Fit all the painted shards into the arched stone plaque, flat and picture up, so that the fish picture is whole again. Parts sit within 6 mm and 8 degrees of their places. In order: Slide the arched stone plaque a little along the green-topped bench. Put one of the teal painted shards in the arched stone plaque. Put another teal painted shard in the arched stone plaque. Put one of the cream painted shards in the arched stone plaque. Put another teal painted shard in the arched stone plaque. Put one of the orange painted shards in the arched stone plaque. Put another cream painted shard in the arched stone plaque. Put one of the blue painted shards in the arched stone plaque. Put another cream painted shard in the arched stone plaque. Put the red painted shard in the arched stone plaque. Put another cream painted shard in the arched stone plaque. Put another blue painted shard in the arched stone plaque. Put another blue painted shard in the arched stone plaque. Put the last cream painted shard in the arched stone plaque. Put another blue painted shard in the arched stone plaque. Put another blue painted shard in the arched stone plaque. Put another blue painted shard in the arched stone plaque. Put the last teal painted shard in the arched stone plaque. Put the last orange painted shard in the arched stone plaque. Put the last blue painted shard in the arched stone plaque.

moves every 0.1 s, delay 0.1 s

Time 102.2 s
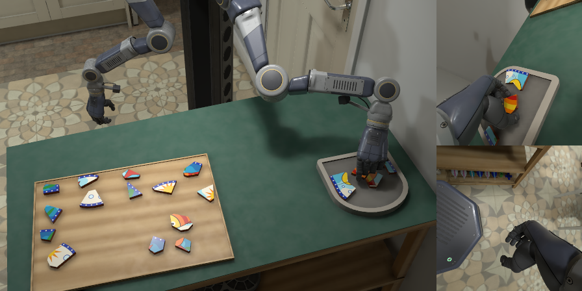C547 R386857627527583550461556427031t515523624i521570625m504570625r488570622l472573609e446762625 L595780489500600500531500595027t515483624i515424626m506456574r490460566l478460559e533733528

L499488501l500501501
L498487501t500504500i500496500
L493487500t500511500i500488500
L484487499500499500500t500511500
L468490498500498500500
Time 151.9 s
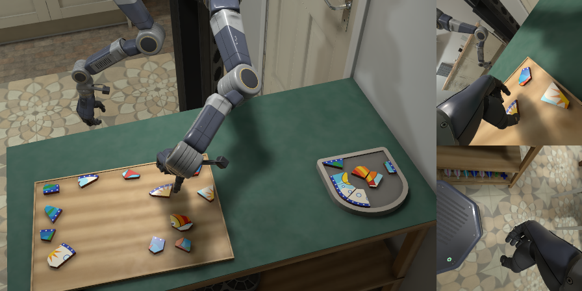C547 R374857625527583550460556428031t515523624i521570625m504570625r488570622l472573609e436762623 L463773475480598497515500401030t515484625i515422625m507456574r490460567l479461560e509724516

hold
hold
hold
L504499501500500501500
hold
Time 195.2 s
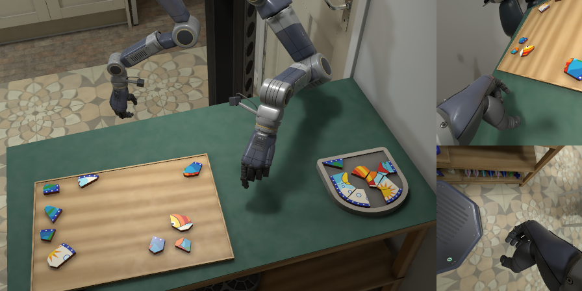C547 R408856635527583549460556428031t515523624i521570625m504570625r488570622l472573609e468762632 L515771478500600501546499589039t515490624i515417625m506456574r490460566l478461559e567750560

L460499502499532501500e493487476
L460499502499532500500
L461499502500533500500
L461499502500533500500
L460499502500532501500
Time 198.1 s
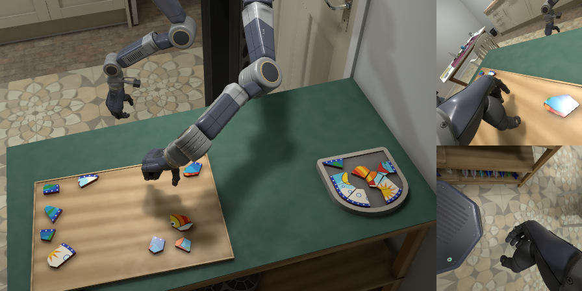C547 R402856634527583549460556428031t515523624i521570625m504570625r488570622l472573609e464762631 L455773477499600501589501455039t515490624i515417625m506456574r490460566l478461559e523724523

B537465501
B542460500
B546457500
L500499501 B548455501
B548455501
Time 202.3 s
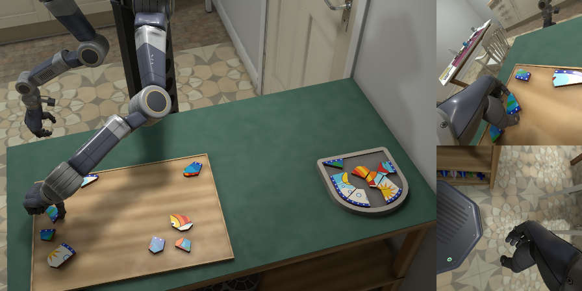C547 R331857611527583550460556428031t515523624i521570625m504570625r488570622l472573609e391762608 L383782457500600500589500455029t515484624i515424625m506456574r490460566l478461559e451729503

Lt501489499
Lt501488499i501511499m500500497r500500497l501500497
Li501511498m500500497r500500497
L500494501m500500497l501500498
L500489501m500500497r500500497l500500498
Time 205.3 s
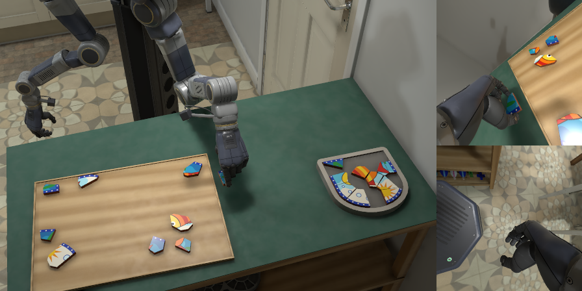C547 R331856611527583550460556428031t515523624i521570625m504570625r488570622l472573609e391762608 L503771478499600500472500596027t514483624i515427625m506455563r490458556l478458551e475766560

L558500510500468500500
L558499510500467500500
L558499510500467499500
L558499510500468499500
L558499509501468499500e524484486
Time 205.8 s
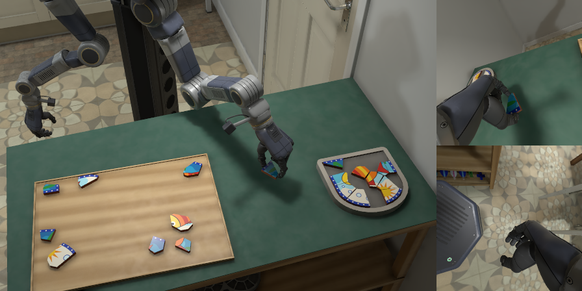C547 R331857611527583550460556428031t515523624i521570625m504570625r488570622l472573609e391762608 L535771483499600500421499562027t514482624i515427625m506455563r490458556l478458551e481763555

L558500509501468500500
L558501509500468500500t502489498r500499500
L554502508500470499500
L548502507500473499500
L535502506500479499500
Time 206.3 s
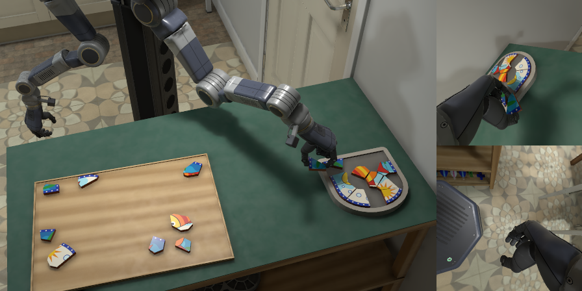C547 R331856611527583550460556428031t515523624i521570625m504570625r488570622l472573609e391762608 L567772489499600500400499507026t515482624i515427625m506455563r490457556l478458551e494752546

L522501503500487499500
L510500501500494500500
L503499500500498500500
L500499500
hold
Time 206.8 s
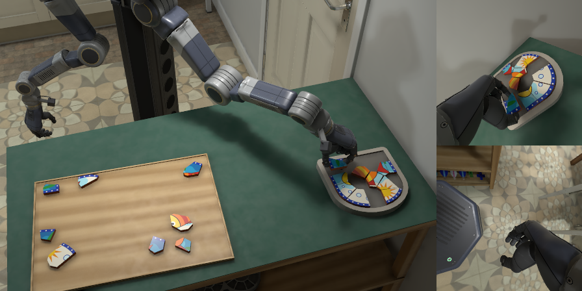C547 R331857611527583550460556428031t515523624i521570625m504570625r488570622l472573609e390762608 L578773490500600500401499484026t515482624i515427625m506455563r490457556l478458551e500745541

hold
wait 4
L498499501
hold
hold
hold
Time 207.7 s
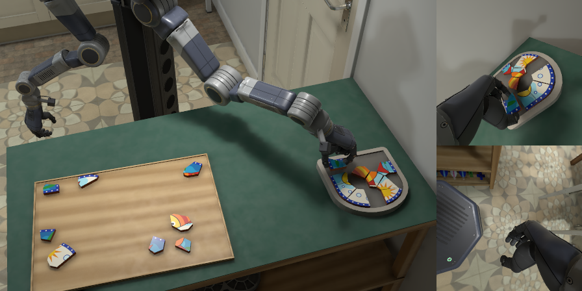C547 R331857611527583550460556428031t515523624i521570625m504570625r488570622l472573609e390762608 L578773490500600500401500484026t515482624i515427625m506455563r490457556l478458551e499745541

L499500502500498500500t500489499
L499501502500497500500
L498503501500497500500
L498504501500497499500
L499504501
L500504501500499500500
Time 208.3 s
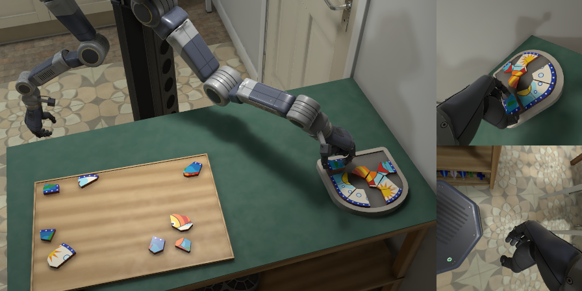C547 R331857611527583550460556428031t515523624i521570625m504570625r488570622l472573609e390762608 L577775490500600500402500480027t515483624i515427625m506455563r490457556l478458551e499745540

L499505501
L499504501
L499503501
L500502501t500491499i501508499
Lt500497500i500503500
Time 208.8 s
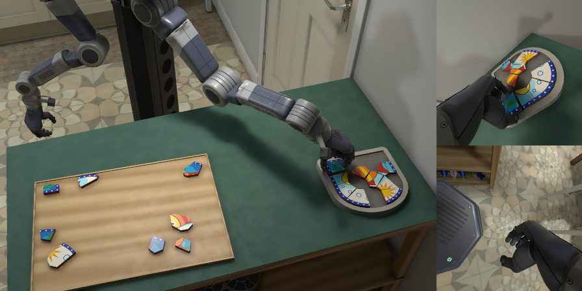C547 R331857611527583550460556428031t515523624i521570625m504570625r488570622l472573609e390762608 L577778490500600500402500479027t515483624i515427625m506455563r490457556l478458551e498746540

Lt500501500i500499500
Lt500502500i500498500
Lt500503500i500497500
Lt500504500i500496500
Li500495500m500501505r500501502l500501503
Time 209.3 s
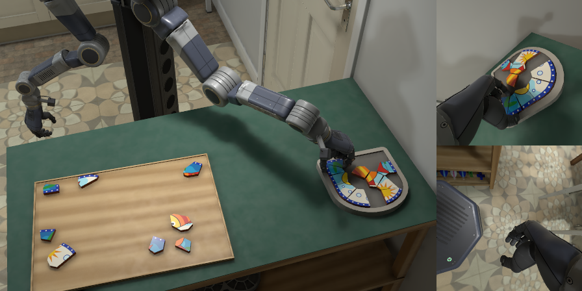C547 R331857611527583550460556428031t515523624i521570625m504570625r488570622l472573609e390762608 L578778490500600500402500479031t515485624i515424625m506455563r490457556l478458551e498746540

Lm500501506r500502506
Lm500500506r500501504l501502506
Lm500500506l501501503
Lt501500500m500500505r500500502
Ll500500502
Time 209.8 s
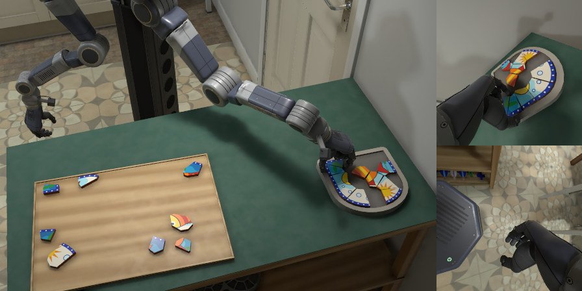C547 R331857611527583550460556428031t515523624i521570625m504570625r488570622l472573609e390762608 L578778490500600500402500479035t514488624i515419625m506456571r490459561l478461556e498746540

Lm500500502r500500502
Lr500500502
Lr500500502l501500502
L499498501r500500502
L499492501
L499487501t500496500i500503500r500501502
L494485499499501500500t500495500i500505500r500501500
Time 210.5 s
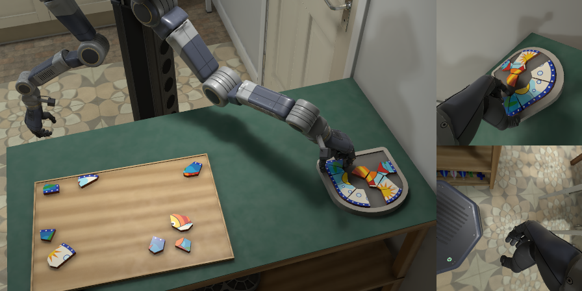C547 R331857611527583550460556428031t515523624i521570625m504570625r488570622l472573609e390762608 L577777490500600500402500479035t515488624i515419625m506456574r490459565l479461559e498746540

L486487495t500497500i500502500r500501501
L473491488499503500500t500496500i501504500r500501500e493507501
L461494482498504500500t499500500i500499500
L452497479498504500500t500501500
L448498476498505500500r500499500
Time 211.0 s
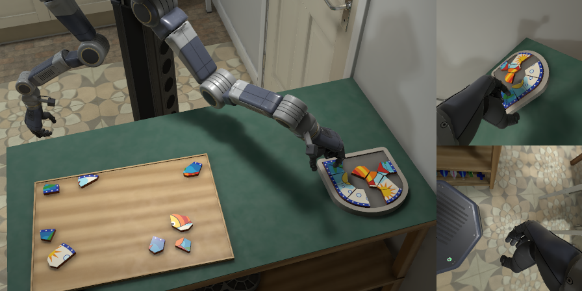C547 R331857611527583550460556428031t515523624i521570625m504570625r488570622l472573609e390762608 L567771485500600498402500483028t515483624i515424625m506456574r490460566l479461559e495749540

L446499476497505500500t500501500
L446499476497505500500
L446499475498506500500
L446499475498506500500e485505495
L446500475497505500500e487504494
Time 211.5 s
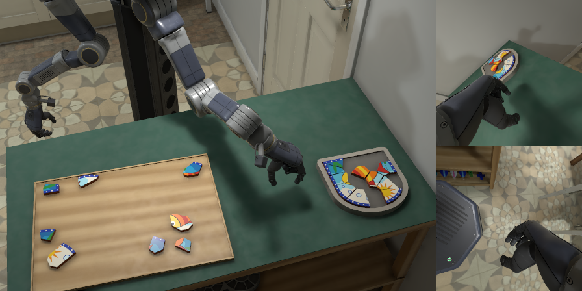C547 R331857611527583550460556428031t515523624i521570625m504570625r488570622l472573609e391762608 L537771471501600493400500492030t515484624i515422625m506456574r490460566l479461559e484755538

L446499475497505500500
L446499476497505501500
L446499476497505501500
L446499475498506501500
L447499475498506500500
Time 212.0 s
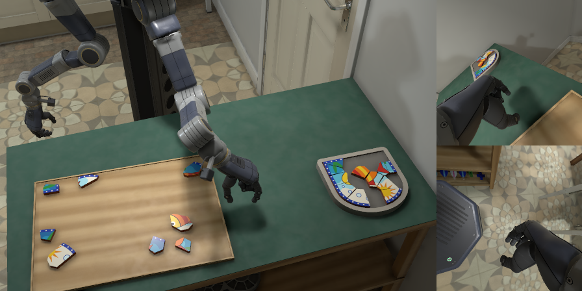C547 R331857611527583550460556428031t515523624i521570625m504570625r488570622l472573609e391762608 L508771456500599488400500502030t515484624i515422625m506456574r490460566l479461559e475756533

L447499476497505500500
L446499476497505501500e486492484
L446500475497505501500e486490482
L447502475497506501500
L449502477497506501500
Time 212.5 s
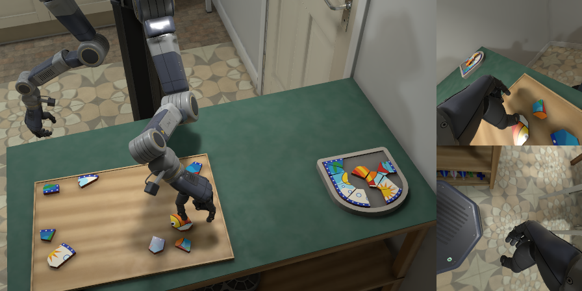C547 R331856611527583550460556428031t515523624i521570625m504570625r488570622l472573609e391762608 L479771442498599484401500512030t515484624i515422625m506456574r490460566l479461559e467753524

L454501480498504501500
L466502485498503500500
L479502491498502500500
L490501496
L497499499500501501500
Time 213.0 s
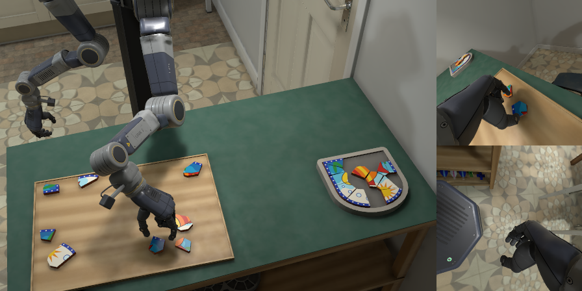C547 R330857611527583550460556428031t515523624i521570625m504570625r488570622l472573609e391762608 L457773432497598480402500519030t515484624i515422625m506456574r490460566l479461559e458749517

hold
hold
hold
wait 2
L499501501
L499503501
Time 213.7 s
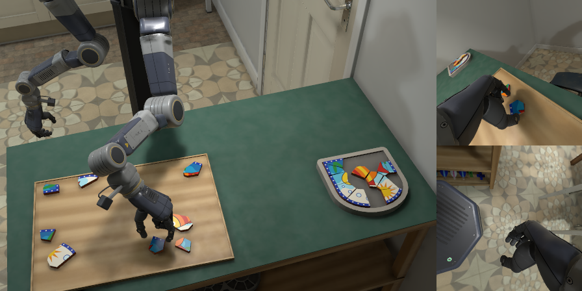C547 R331857611527583550460556428031t515523624i521570625m504570625r488570622l472573609e391762608 L457773431496598481402500520030t515484624i515422625m506456574r490460566l479461559e458748517

L499504501
L499505501
L499506501
L499507502
L500510501
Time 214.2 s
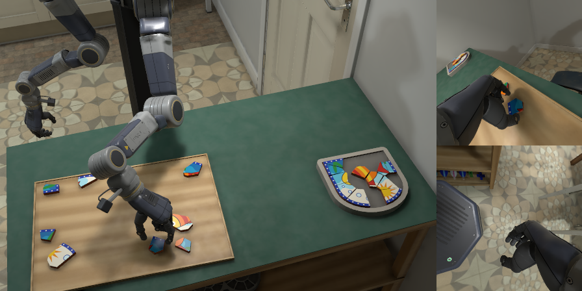C547 R331857611527583550460556428031t515523624i521570625m504570625r488570622l472573609e391762608 L456776431496598481402500520030t515484624i515422625m506456574r490460566l479461559e457749518

L500512501
L500510501500500499500
L500506501t500495500i500504500
L500503502t500488500i500512500
Lt500496500i500504500
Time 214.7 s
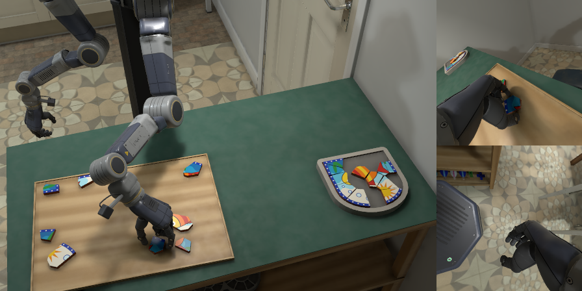C547 R331857611527583550460556428031t515523624i521570625m504570625r488570622l472573609e391762608 L456782431496598481402500520029t515484624i515423625m506456574r490460566l479461559e457750519

L500500501t500491499i501508499m500500498r500500498l500500498
Lt500488497i501511497m500500497r500500497
Li501510498m500500497r500500497l501500497
Lt501488498i501510498m500500497r500500497
Lm500500497r500500497l501500498
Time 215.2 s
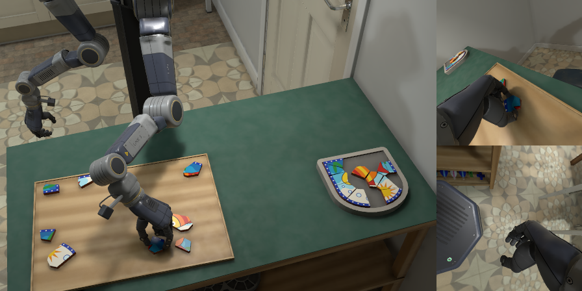C547 R331857611527583550460556428031t515523624i521570625m504570625r488570622l472573609e391762608 L456782431496598481402500520018t515476624i515431625m506456571r490460563l479461557e457750519

Lm500500497r500500497l500500498
L501499501m500500497r500500497l500500498
L501495501
L500489501m500500497r500499497l500499498
L500484501t501493499i501507499m500500497l500499498
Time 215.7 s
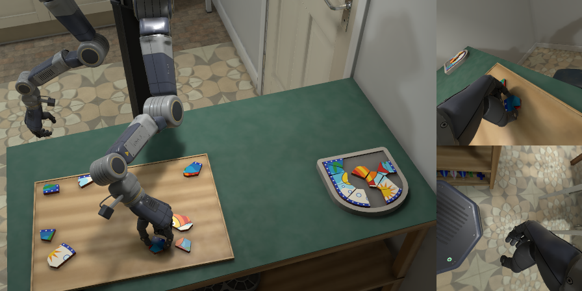C547 R331857611527583550460556428031t515523624i521570625m504570625r488570622l472573609e391762608 L456781431496598481402500520018t515476624i515430625m507456567r490460559l479461554e457750519

L500482502t500496499i500504499m500499498
L506482504500499500500m500499500r499499500l500499500
L514484508500498500500m500500502r499499501l500500501
L528488515500497500500e516505508
L541493521499495500500
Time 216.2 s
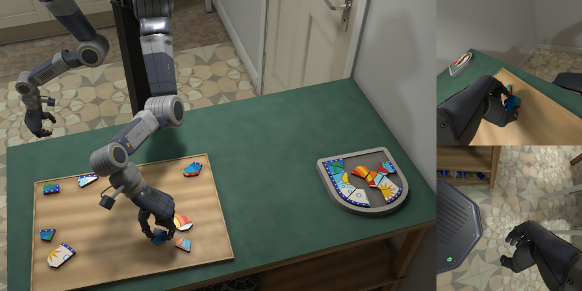C547 R331857611527583550460556428031t515523624i521570625m504570625r488570622l472573609e391762608 L459773433497598481402500518019t515477624i515430625m507455565r490458558l478459552e458749518

L551497525500494500500
L555499527500493500500
L557499529500493500500i501505499m500500501r500500501l501500501
L557499529500493500500t500494499i501506499m499500500
L557499528500493500500t500492499i501507499m500500499r500500499l500500499e517507519
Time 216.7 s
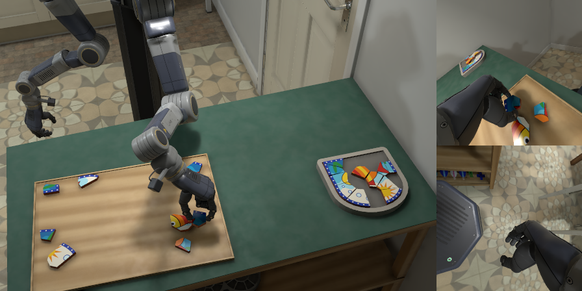C547 R331857611527583550460556428031t515523624i521570625m504570625r488570622l472573609e391762608 L486771446498598480400500507019t515477624i515430625m507456566r490458559l478459553e469756528

L557499528500493500500t500491498i501509498m500500498r500499498l500499498e517505518
L557499529500493499500t501493499i501507499m500499498e514504516
L557499529500493499500t501496499i501505499m500500499e513503514
L556499529500493500500t501495499i501506499l501500501e513501512
L556499529500493500500t500496499i501505499m500501501r500500501e513499510
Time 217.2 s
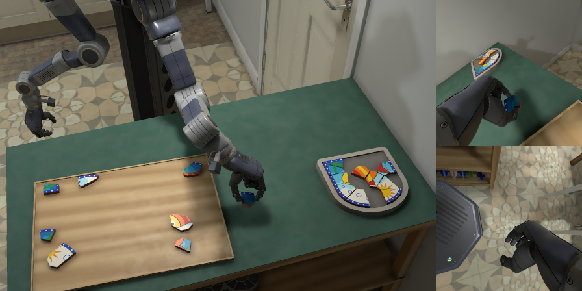C547 R331857611527583550460556428031t515523624i521570625m504570625r488570622l472573609e391762608 L518771461501598480400500494019t515476624i515430625m506455564r490458557l478458552e477758538

L557499529500493499500m500500502l500501501e514497508
L557499528500493499500r500501501l500501501e516495507
L557499528500493499500t500494499
L556498529500493500500t501493499i501506499
L556498529499493500500t501492499i501507499m500500499r500499499l500499499
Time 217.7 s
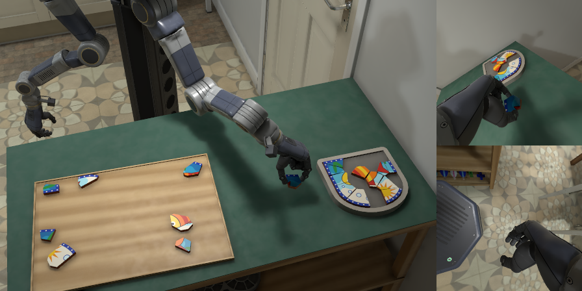C547 R331856611527583550460556428031t515523624i521570625m504570625r488570622l472573609e391762608 L549771476504598481402500481019t515477624i515430625m506456566r490458559l478460553e485756542

L557499529499493499500t501491498i501508498m500500498r500499498
L557500528500492499500t501490498i501510498m500500497l500499498
L556501528500493499500t501489498i501511498r500499498e526481502
L553502527500493499500e526480503
L548502525500494499500
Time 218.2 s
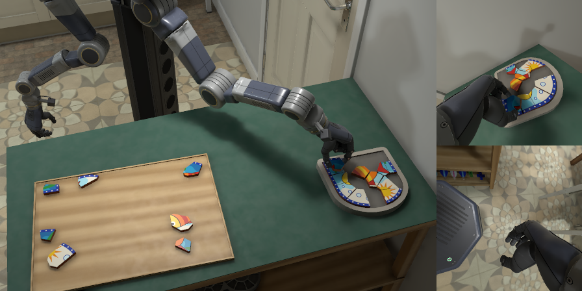C547 R331856611527583550460556428031t515523624i521570625m504570625r488570622l472573609e390762608 L580772491506598481405500469018t515476624i516430625m506456563r490457557l478458552e497748543

L535501518499496499500
L521501511499497499500
L510501505
L503499502t501493499i500507499
L500499501t501496499i500504499m500500501r500500501
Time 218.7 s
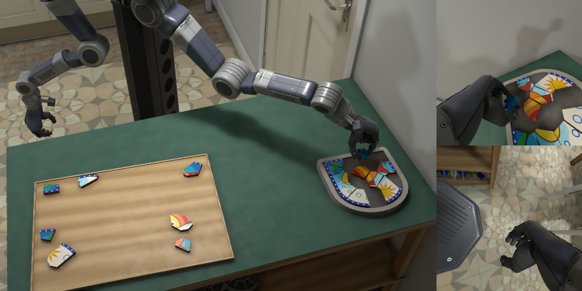C547 R331856611527583550460556428031t515523624i521570625m504570625r488570622l472573609e391763608 L597773499508598481408500462018t515476624i515430625m506456563r490457556l478458551e505741543

Lm500500502r500501502l501501501
Ll501501502
Lm500500502r500501502
hold
hold
L499500501
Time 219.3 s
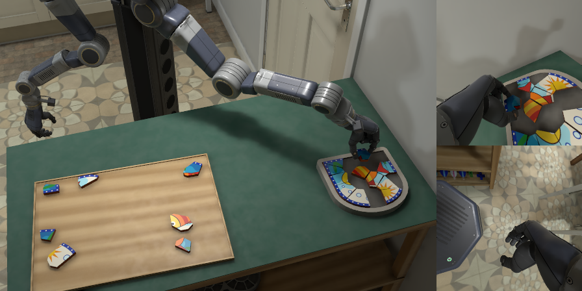C547 R331856611527583550460556428031t515523624i521570625m504570625r488570622l472573609e391763608 L598773499508598481408500462019t516476624i515430625m506456566r490458559l479459553e505741543

L499501501501500501500
L498503501501501501500
L498503500
L499504501
L499504501
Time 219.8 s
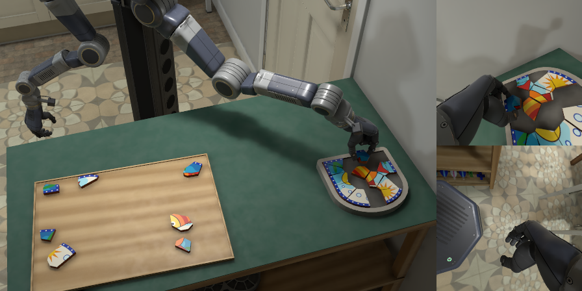C547 R331856611527583550460556428031t515523624i521570625m504570625r488570622l472573609e391763608 L597775499507598482407500463019t516476624i515430625m506456566r490458559l479459553e505741543

L499508501
L499510501
L500508501
L500503501
L499501501
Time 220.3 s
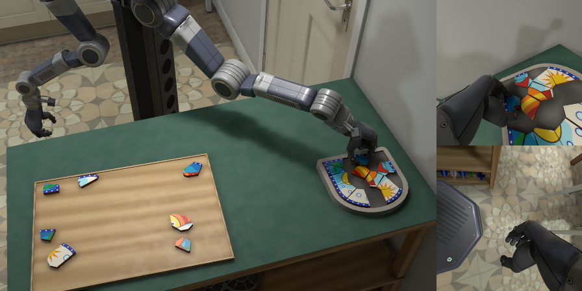C547 R331856611527583550460556428031t515523624i521570625m504570625r488570622l472573609e391763608 L597779499507598482407500463019t516476624i515430625m506456566r490458559l479459553e504742543

Lt500497500i501504500m500500501
Lt500499500i500501500m500500501
Lt500501500i500499500m500500499
Lt500502500i500498500m500500499
Lt500503500i500497500
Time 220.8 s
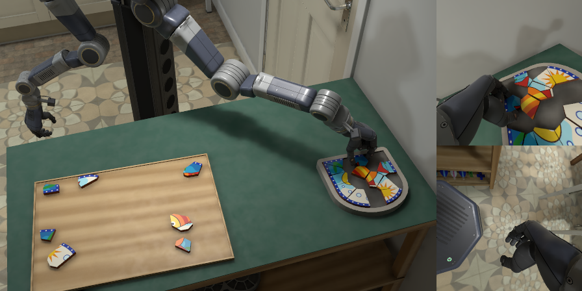C547 R331857611527583550460556428031t515523624i521570625m504570625r488570622l472573609e391763608 L597780499507598482407500463021t516478624i515428625m506456566r490458559l479459553e504742543

Lt500503500i500497500
Lm500501503r500500502l500500502
Lt500502500m500501505r500502503l501502503
Lm500500506r500502504l501502503
Lm500500505r500502503l501501503
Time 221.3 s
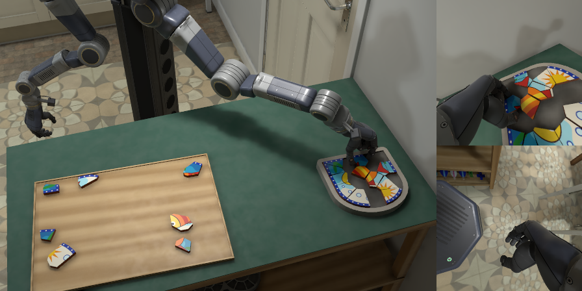C547 R331857611527583550460556428031t515523624i521570625m504570625r488570622l472573609e391763608 L597780499507598482407500463025t515481624i515425625m506457570r490459561l479461556e504742543

Lr500500502l500500502
Lm500500502r500500502l500500502
Lr500500502
Lr500500502l500500501
L500495501l500500501
L500491501
L500488502
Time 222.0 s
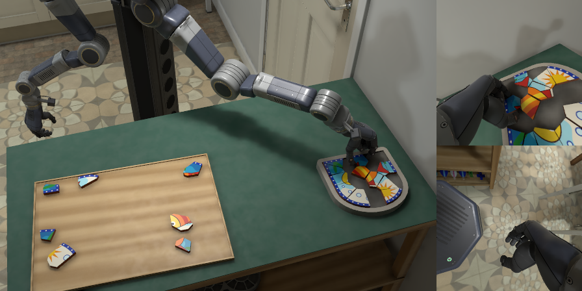C547 R331857611527583550460556428031t515523624i521570625m504570625r488570622l472573609e391763608 L597779499507598482407500463026t515482624i515425625m506457574r490460566l479461559e504742543

L498487501500501500500t500504500i500496500
L492486498500503500500t500512500i500488500
L484487495500505500500t500517500i500483500
L471490490501509500500
L458493485502514500500
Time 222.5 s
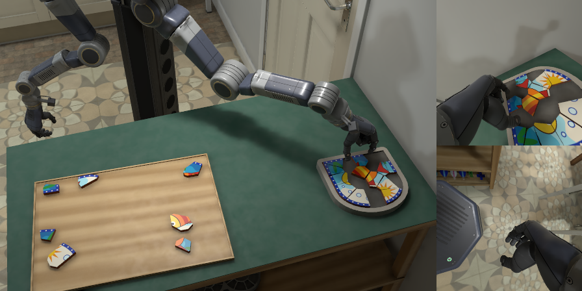C547 R331856611527583550460556428031t515523624i521570625m504570625r488570622l472573609e391763608 L594773498506598482406500466042t515492625i515414626m506456574r490460566l479461559e503743544

L447497481502518501500e477524509
L442499479501519501500e476523510
L440500478501520501500e476520508
L440500477502521500500e477517507
L440499477502521500500
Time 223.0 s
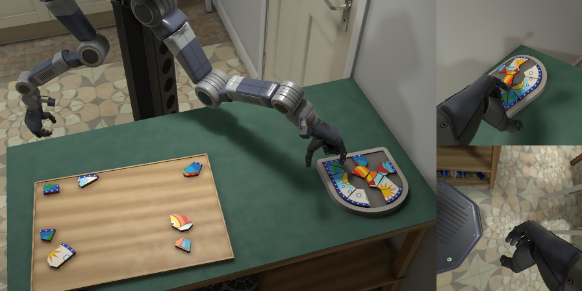C547 R331856611527583550460556428031t515523624i521570625m504570625r488570622l472573609e391762608 L566771488501599483400500497052t515499624i515407625m506456574r490460566l479461559e491755548

L439499478502520501500
L439499478501520501500
L440500478501520500500
L440500478502520500500
L440499478502520500500e491504501
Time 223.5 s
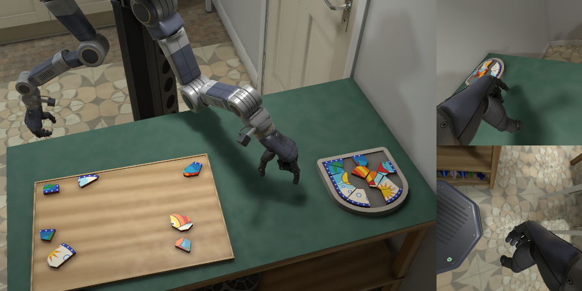C547 R331857611527583550460556428031t515523624i521570625m504570625r488570622l472573609e391762608 L533771475496599487406500535053t515499624i515407625m506456574r490460566l479461559e480762550

L440498478501520499500
L440499478501520499500
L440499478501520500500
L440499478501520500500
L440499478501520499500
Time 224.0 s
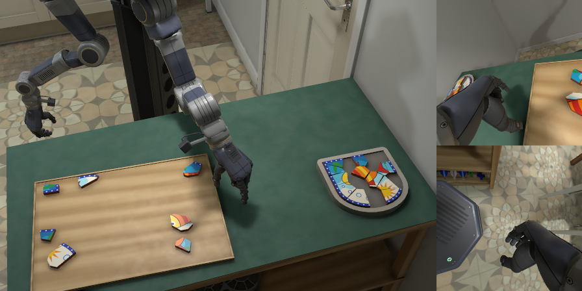C547 R331857611527583550460556428031t515523624i521570625m504570625r488570622l472573609e391762608 L500771462493600493426500567053t515499624i515407625m506456574r490460566l479461559e475763549

L440499478500520499500e499496487
L440499478500520499500
L441499479501520499500
L440498478501520499500
L439499478500520499500
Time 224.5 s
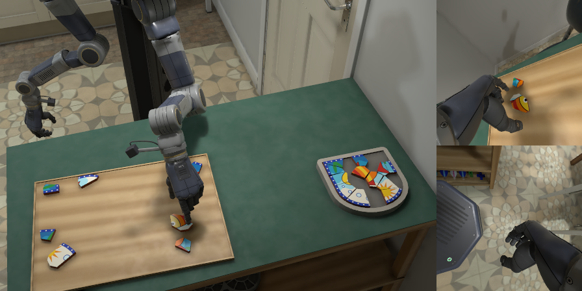C547 R331857611527583550460556428031t515523624i521570625m504570625r488570622l472573609e391762608 L467771450494600497456500590053t515499624i515407625m506456574r490460566l479461559e473761541

L440499478500520499500
L440499479500520499500e493485473
L440499479499520499500e491483471
L440499479499520499500
L440500478499520499500
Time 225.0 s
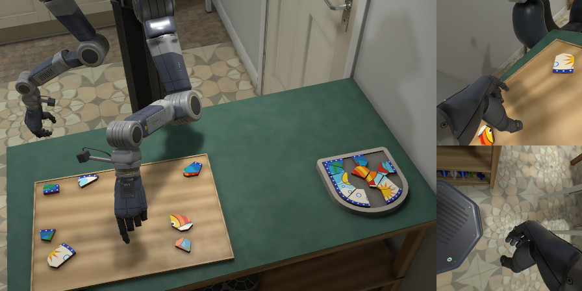C547 R331857611527583550460556428031t515523624i521570625m504570625r488570622l472573609e391762608 L434771438497600500493499600053t515499624i515407625m506456574r490460566l479461559e469754526

L440501478499520499500
L443502480499519499500
L449501482499517499500
L463501487499512499500
L477501492499507500500
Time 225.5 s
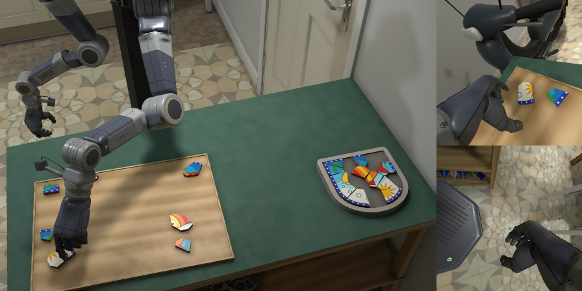C547 R330857611527583550460556428031t515523624i521570625m504570625r488570622l472573609e391762608 L403772426500600501529499596052t515499624i515407625m506456574r490460566l479461559e456742511

L490501496499504501500
L497500499
hold
hold
hold
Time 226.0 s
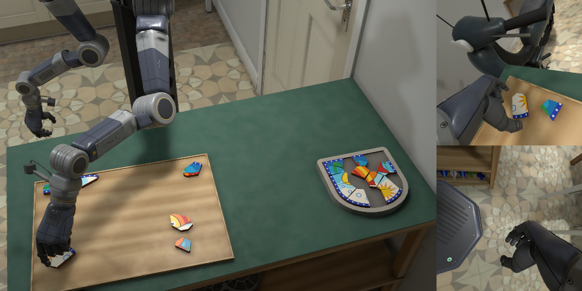C547 R331857611527583550460556428031t515523624i521570625m504570625r488570622l472573609e391762608 L397773423500600500536500593052t515499624i515407625m506456574r490460566l479461559e452739509

L500499501
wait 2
L500501501
L499503501
L499504502
L499505502
L500506501
